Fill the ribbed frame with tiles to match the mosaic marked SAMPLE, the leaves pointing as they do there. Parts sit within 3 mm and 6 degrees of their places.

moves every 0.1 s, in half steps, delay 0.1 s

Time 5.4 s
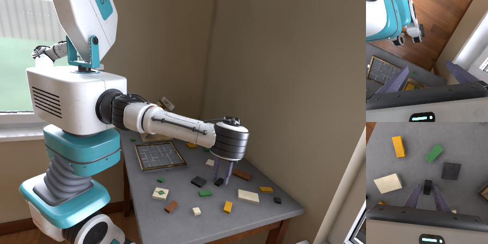C521 R552633437500600500423500563042e532550366 L388571507500600500416500554128e319526526

hold
hold
R500500500500500500472
hold
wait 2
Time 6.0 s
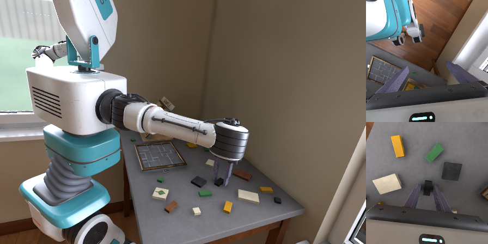C521 R552634437500600500423500563042e532550366 L388571507500600500416500554128e319526526

hold
hold
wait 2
R496482501
R492466507500502500500
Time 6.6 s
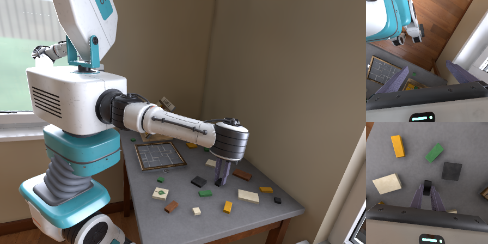C521 R552634437500600500423500563023e532550366 L388571507500600500416500554128e319526526

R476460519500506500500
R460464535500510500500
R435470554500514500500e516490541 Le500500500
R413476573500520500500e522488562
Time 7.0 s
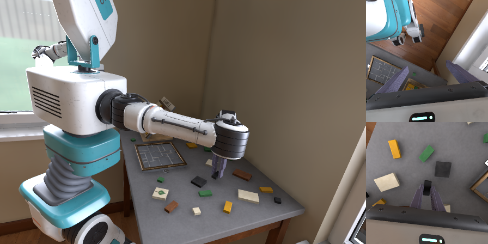C521 R548627440500600500425500566023e533549367 L388570507500600500416500554128e319526526

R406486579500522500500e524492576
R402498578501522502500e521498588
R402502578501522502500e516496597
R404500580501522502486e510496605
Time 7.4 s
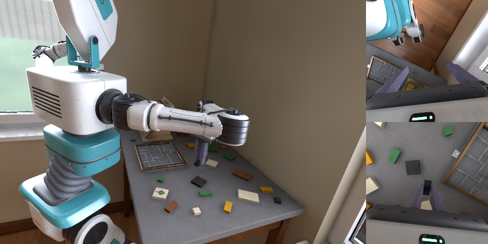C521 R527623458501600500437501578014e538548384 L388570507500600500416500554128e319526526

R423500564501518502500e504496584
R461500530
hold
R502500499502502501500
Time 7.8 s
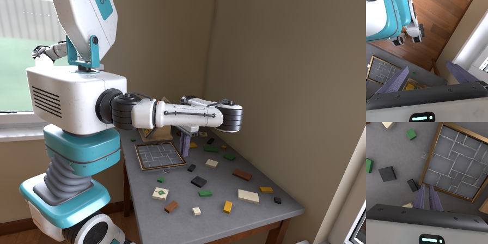C521 R511623470500600499447501585014e539547402 L388571507500600500416500554128e319526526

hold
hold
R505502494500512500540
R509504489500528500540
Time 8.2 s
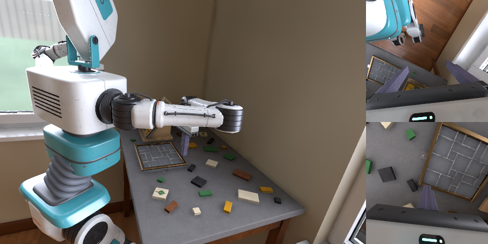C521 R511623470500600500447500585000e539547401 L388571507500600500416500554128e319526526

R516506485500544500540
R523506479500558500540
R526504476500566500540
R526502476500566500530
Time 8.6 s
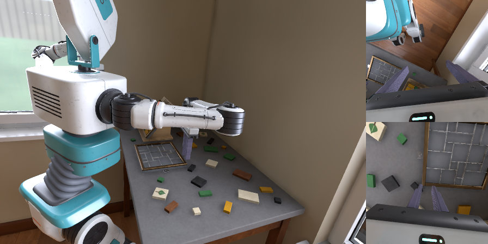C521 R514624468500600500471500596031e539548396 L388571507500600500416500554128e319526526

R524502476500566500500
R524502476500564500500
R519508480500550500500
R513514488500534500500
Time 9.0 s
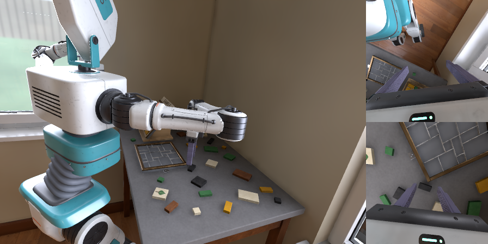C521 R519624462500600500522500598070e538548389 L388571507500600500416500554128e319526526

R507516494500518500500
R501514498e501496504
hold
hold
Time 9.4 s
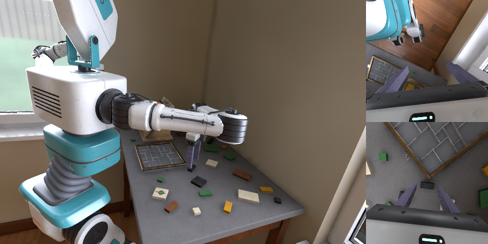C521 R522627460499600500543500590070e538549387 L388571507500600500416500554128e319526526

R500500500
hold
R500502500
R501514502
R501526502499498498500
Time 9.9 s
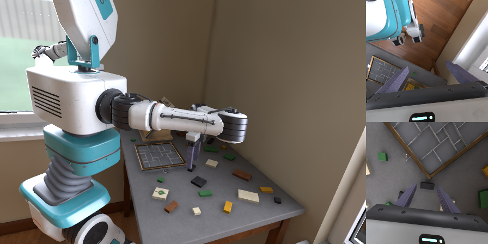C521 R522628460500600500543500590070e538549387 L388570507500600500416500554128e319526526

R498526501
R498518501
R500508500
hold
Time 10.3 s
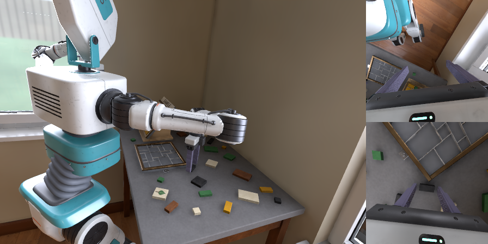C521 R522633460501600500542500591070e538550389 L388571507500600500416500554128e319526526

R500500500
R500500500500500500472
hold
hold
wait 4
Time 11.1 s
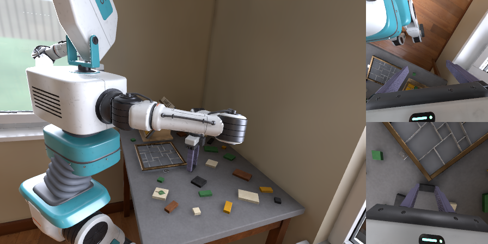C521 R522633460501600500542500591051e538550389 L388571507500600500416500554128e319526526

hold
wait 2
R497472503500502500500
R493446506500506500500
R484448515500512500500
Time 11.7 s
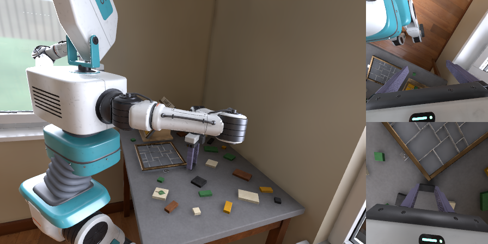C521 R521629461501600500543499590051e538550389 L389570507500600500416500554128e319526526

R469462528500520500500
R448480544498532501500
R430494560501544502500
R423502566501550502500e494494593
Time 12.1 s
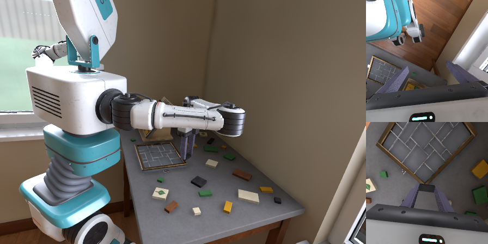C521 R512622468500600499560500580051e539547396 L388570507500600500416500554128e319526526

R423500566502550499500
R423500566502550499500
R427502565502548501500
R442508550501538502500
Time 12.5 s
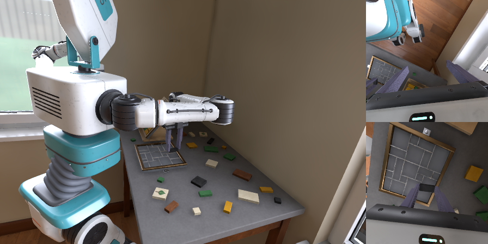C521 R495622483500600500586500551051e536547418 L388570507500600500416500554128e320526526

R459516533500526500500
R480514516502514499500
R493510506
hold
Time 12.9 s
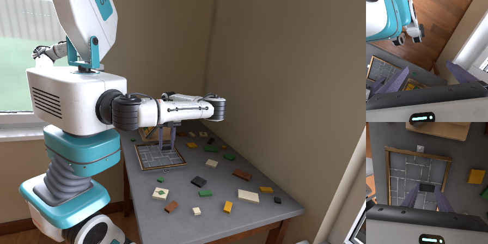C521 R488625489501600500593500536051e532549430 L388571507500600500416500554128e319526526

R500504500
R500504500
hold
hold
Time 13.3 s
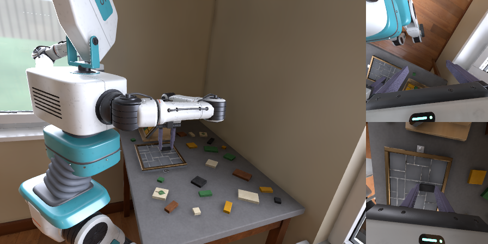C521 R487626489500600500593500536051e532549430 L388571507500600500416500554128e319526526

hold
R502508499
R502516499
R502520499
R501520502
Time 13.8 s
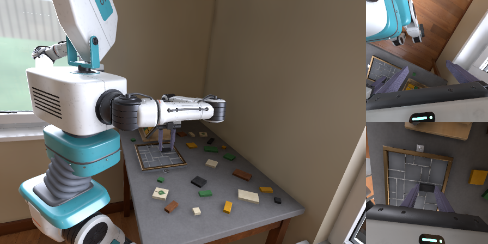C521 R488628489500600500593500536051e532550430 L388571507500600500416500554128e319526526

R501512502
R500504500
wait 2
R500502500500500500510
R500500500500500500509
hold
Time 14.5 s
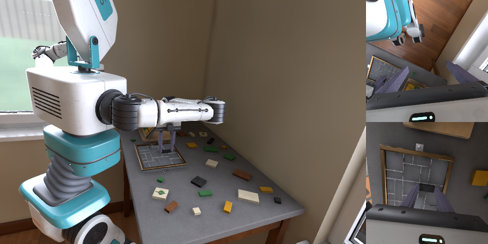C521 R488630490500600500593500536051e532551430 L388571507500600500416500554128e319526526

hold
hold
hold
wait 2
R503482497
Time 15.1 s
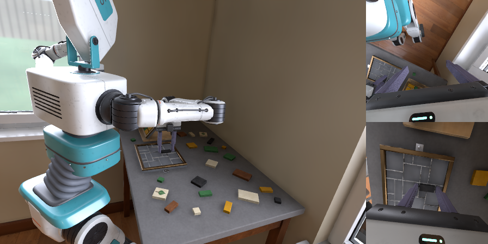C521 R488630489500600500593500536060e532551430 L388570507500600500416500554128e319526526

R508466491500498500510
R516470477500494500500
R529484458500488500500
R551492433500480500500e526488417
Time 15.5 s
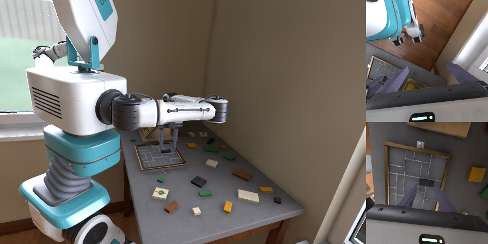C521 R491625486500600500592500539060e533549427 L388571507500600500416500554128e319526526

R568498412498474501500
R573500402498472501500
R573502400498472501500
R572500402498472501500
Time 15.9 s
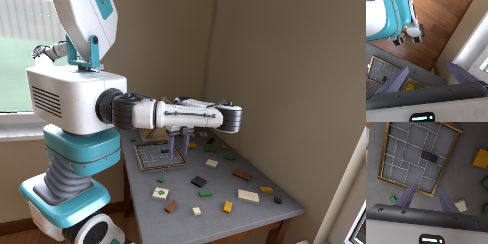C521 R505624466500600500582500557070e539548403 L388571507500600500416500554128e319526526

R573500402498470499500
R575500401499470498500
R570500405500472500500
R555508424498478501500
